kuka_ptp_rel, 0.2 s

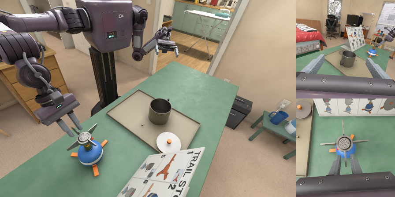R joints 119 79 -117 93 -65 6 -91, 548 -450 155, 43 12 -89, 28 -96 0, 24. L joints -6 2 36 144 -84 -11 -126, 430 154 247, 75 -65 -14, -65 -76 6, 110. Torso joints 672. Base. Camera 897 -468 575, -50 54 -67, 67 73 9

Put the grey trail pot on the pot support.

R: PTP_REL {A1 2.22, A2 0.46, A3 2.12, A4 0.69, A5 -3.79, A6 0.63, A7 -0.38}
R: GRIP(28.8)
L: PTP_REL {A1 -0.08, A2 -0.01, A3 0.12, A4 0.05, A5 -0.02, A6 0.14, A7 -0.01}
